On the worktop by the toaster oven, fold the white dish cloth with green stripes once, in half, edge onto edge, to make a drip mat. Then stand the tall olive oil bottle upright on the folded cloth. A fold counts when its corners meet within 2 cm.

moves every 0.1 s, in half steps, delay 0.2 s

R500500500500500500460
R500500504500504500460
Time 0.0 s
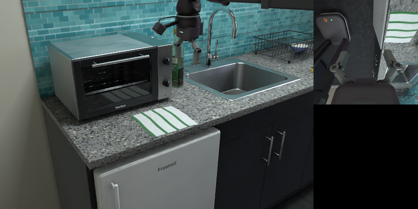C524 R518557453500600500445500584070e540508441

R502500512500512500460
R505500524500520500462
R507500534500528500500
R507500540500534500500
R507500540500534500500
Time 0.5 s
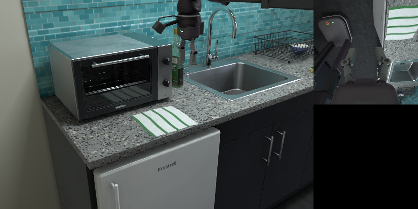C524 R519557457500600500454500589035e541508443

R507500540500534500500
R509500540500534500500
R509500540502534500500
R509500540502534500500
R507500540500534500500
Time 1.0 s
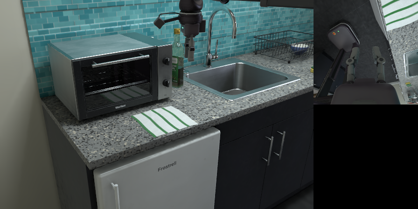C524 R522557468500600500485500599028e542508453

R507500540500534500500
R508500542500534500500
R507500540500534500500
R509500540500534500500
R509500540500534500500
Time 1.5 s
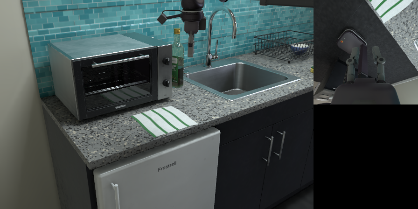C524 R524557479500600500517500599028e544508462

R507500540500534500500
R507500540500534500500
R509500540500534498500
R509500540500534498500
R507500540502534500500
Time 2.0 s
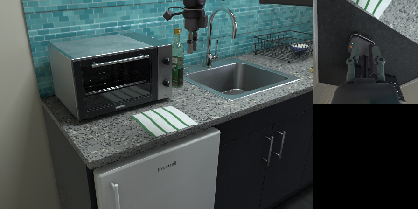C524 R526557490500600500548501588028e545508473

R507500540502534500500
R507500540500534500500
R507500540500534500500
R507500538500532500500
R507500534500528500500
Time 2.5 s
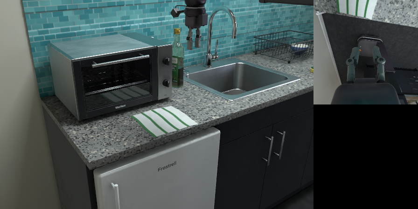C524 R528557501500600500573500568028e546508482

R507500526500522500500
R505500518500516500500
R500500510500510500500
hold
hold
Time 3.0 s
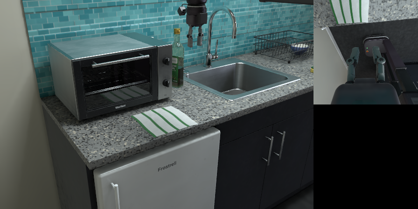C524 R530557508500600500586500551028e547508490

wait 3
R500506500
R500514500e502514498
R500522500e502522498
R500530500e500532498
R500540498e500538498
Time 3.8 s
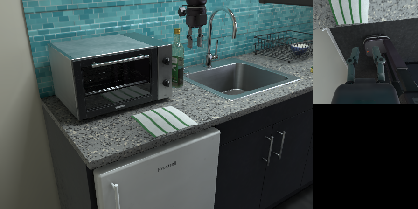C524 R530559508500600500587500550028e547510491

R500548498e500544498
R500556500e500546498
R500558500e500544500
R500558500e500544500
R500556500e500544500
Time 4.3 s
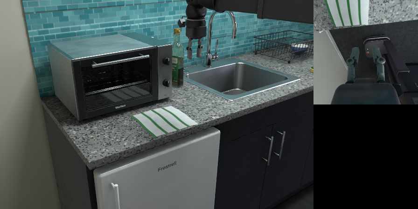C524 R530569508500600500587500550028e547520490

R500558500e500544500
R498558500e500544498
R498556500e500544498
R500556500e500544498
R500556500e502544498
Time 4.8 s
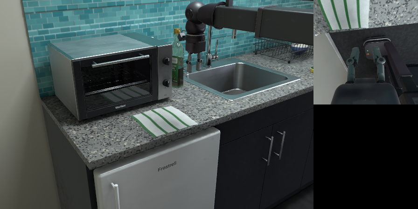C524 R530582508500600500586500550028e547533490

R500556500e500544498
R500556500e500544498
R500556498e500544498
R500558498e500544498
R500558500e500544498
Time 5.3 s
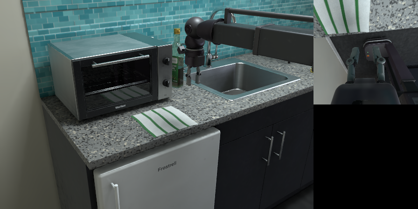C524 R530594508500600500586500550028e547545491

R500558500e500544500
R500556500e500544500
R500558500e500544500
R500558500e500544500
R500556500e500544498
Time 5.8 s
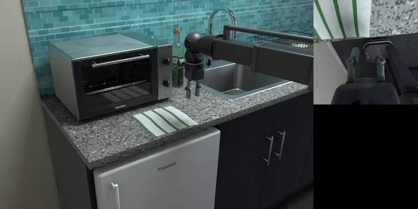C524 R530607508500600500586500550028e547558490

R498556500e500544498
R498554500e500544498
R500546500e500544498
R500536500e502536498
R500522500e500522498
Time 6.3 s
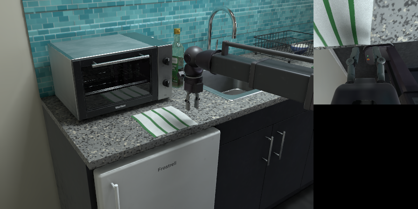C524 R530619508500600500586500550028e547570490

hold
hold
hold
hold
R493500520
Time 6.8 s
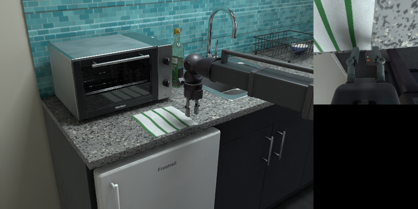C524 R530624508500600500586500550028e547576490

R483500541
R476500559
R476500565
R482500553
R487500534
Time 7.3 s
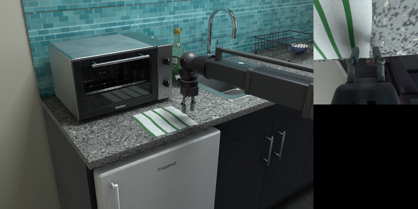C524 R526624518500600500587500550028e544576498

R493500516
hold
hold
hold
R500504498
R500518500e500518498
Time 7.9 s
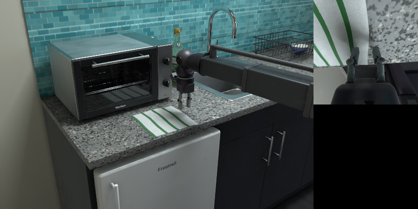C524 R524624524500600500586500550028e541576506

R500532500e500534498
R500540500e500540498
R500532500e500532498
R500516500e500516498
hold
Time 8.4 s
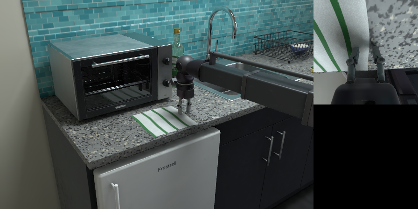C524 R524631524500600500586500550028e541581506

hold
R498500500500500500472
hold
hold
hold
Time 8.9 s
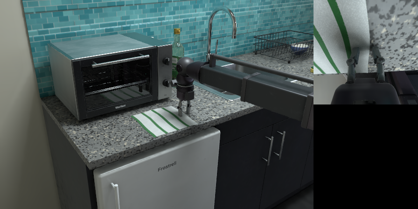C524 R524632524500600500586501550025e541584506

hold
hold
R500500500502500498500
R500500500508500488500
R498496498515500475500
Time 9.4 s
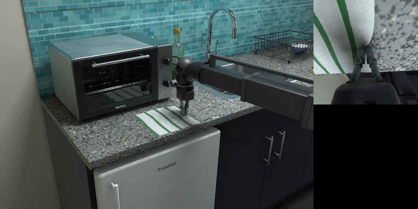C524 R524632524500600500586500550002e541584506

R496494498519500467500
R494488496519500465500
R492484494519500467500
R488482492517500471500
R484484491513500478500
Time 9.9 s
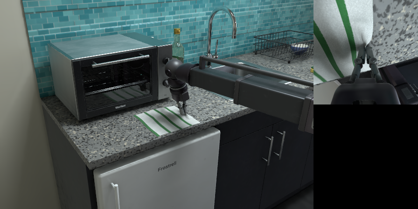C524 R523630523524596514583473548002e531584500

R480486489509500484500
R476492487506500490500
R469496483
R463500479
R459500475
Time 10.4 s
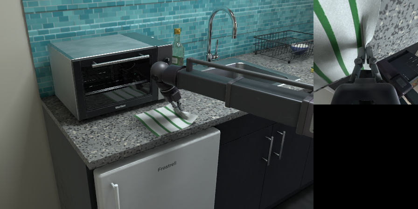C524 R517627520538590523577456545002e519583494

R455500474
R453500472
R455500476
R459500477
R471500483
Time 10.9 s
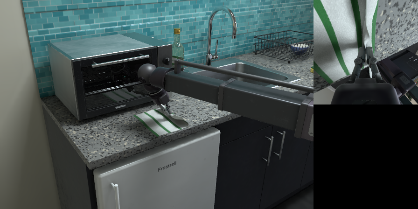C524 R506627514538590523577456545002e509583489

R482500489
R490500494
hold
hold
hold
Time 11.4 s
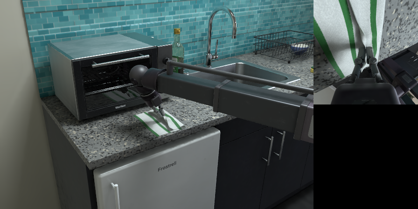C524 R500627510538590522577456545002e502583485

R488500492
R475502485
R463504477498500504500
R455506476494500508500
R453508474492500512500
R457510476493500514500
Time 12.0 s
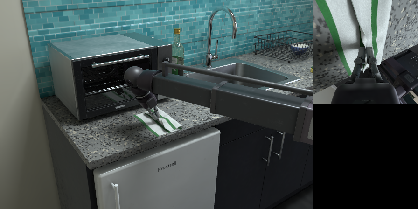C524 R494628507536591521578458546002e498584483

R469508481492500512500
R480504489494500508522
R490502494
hold
hold
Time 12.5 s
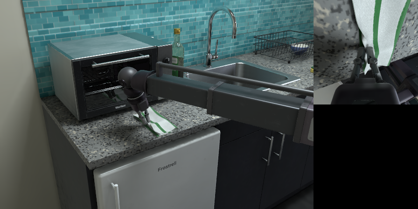C524 R485630502528595516582468548007e493584481

hold
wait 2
R494496496504500494500
R486490491509500484500
R476484487513500478500
R473478485515500475500
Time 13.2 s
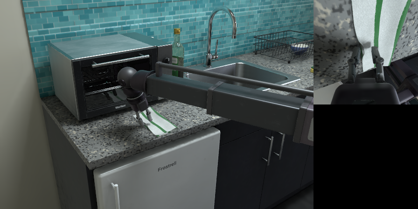C524 R485629501529594517581467547024e492583480

R480478489513500478500
R484482491509500482500
R492490494506500490500
R498496498
hold
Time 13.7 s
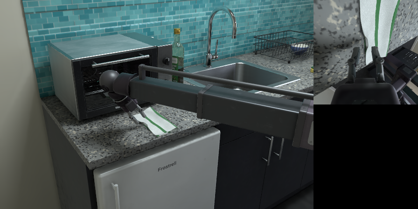C524 R479625498547584527573446542024e479583473

hold
hold
R500494500
R500486500e498486500
R500474500e498476500
R500466500e498466500
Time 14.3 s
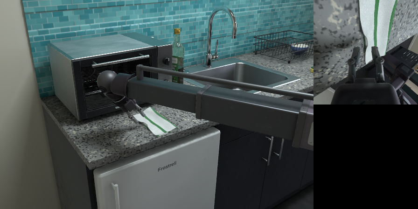C524 R479624498548583528572445542024e478583473

R500456500e498460498
R500448500e496456498
R498442500e494456496
R498444498e494456498
R500444500e498456498
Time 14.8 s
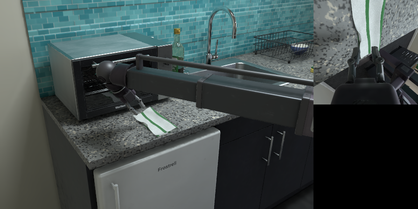C524 R479614498548583528572444542024e478574473

R500446500e500456500
R500448500e500456500
R500444500e498456500
R500444500e498456500
R500446500e498456500
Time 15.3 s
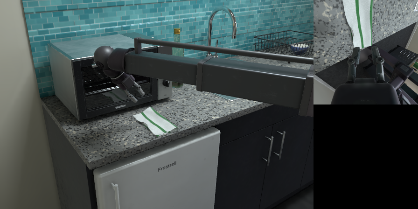C524 R479601498549582529571443541024e477561473

R500446500e500456500
R500448500e500456500
R500446500e498456500
R500444500e498456500
R500444500e498456500
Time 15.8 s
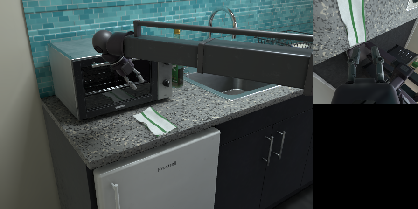C524 R479589498549582529571443541024e477549473

R500446500e500456500
R500446500e498456500
R500446500e500456500
R500450500e500456500
R500456498e502456502
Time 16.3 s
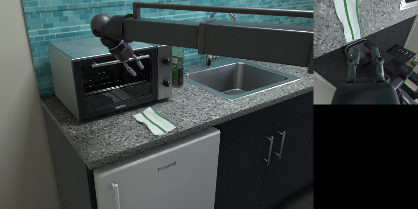C524 R479576498549582529571443541024e477536473

R500468500e502464502
R500482500e500480502
R500494500
hold
hold
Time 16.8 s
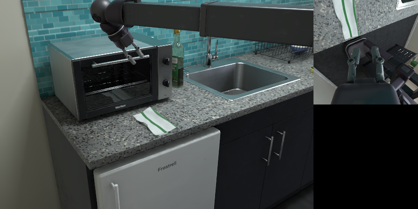C524 R479567498548583528572445542024e478526473

hold
R517500515500500502540
R533504533500500506540
R556508552500498512540
R570510564503498516540
R577510569503498518531
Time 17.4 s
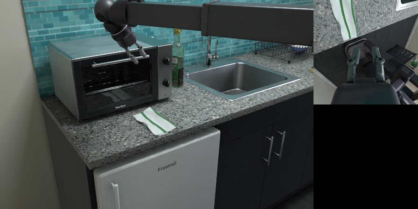C524 R482567501546584528573446542029e482526476

R577510571501498518500
R577510573501498518500
R577508573503496518500
R575506573503496518500
R575506571503498518500
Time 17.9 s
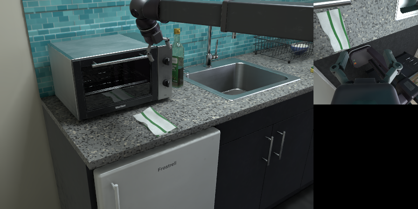C524 R502570520532590530580458543070e507526491

R573504573503498518500
R571504576503498516500
R569502578501498516500
R567502582501498518500
R561502586503498518500
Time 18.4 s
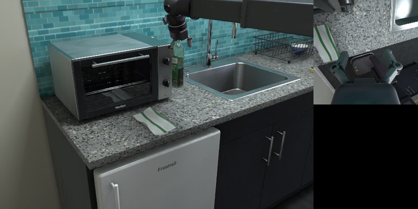C524 R522572540516593532585471544070e532526507

R551500590503498518500
R531500597503498518500
R514498602503498516500
R490498602503498516500
R469496597501496518500
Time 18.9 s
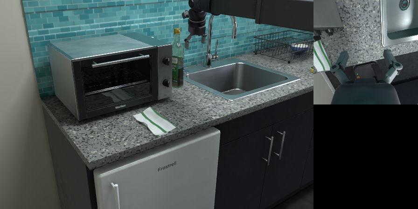C524 R537572564499594533588485546070e552526528

R461496587501498516500
R461494575503498514500
R470494555502498510500
R481496535500500506500
R493498514500500504500
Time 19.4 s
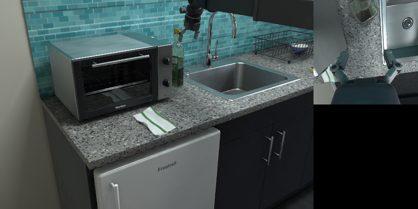C524 R530572589485593534588497547070e551526552

hold
hold
hold
R489506518494500496500
R477512539484500491500
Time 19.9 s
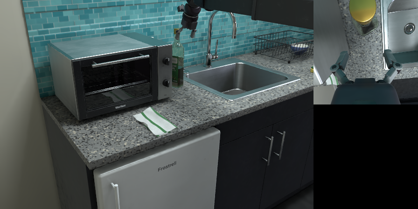C524 R527571594481592534588500548070e550526556

R470516557476500487500
R470512561474500487500
R476508549480500489500
R483504531486500493500
R490502512
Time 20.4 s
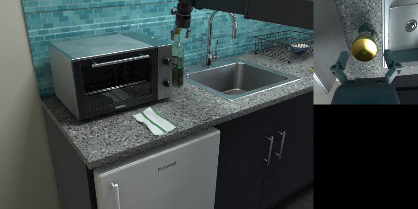C524 R522574605489597520588500548070e541526574

R498500504498500498500
R500498498
R500498498500500500460
R498500500500500500460
R500500500500500500460
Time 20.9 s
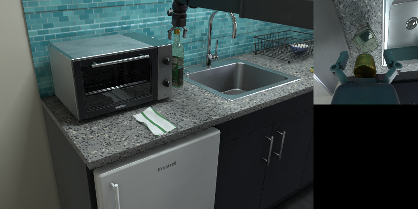C524 R520574609493599513588500548070e537526581

R500500500500500500460
R500500500500500500461
hold
hold
hold
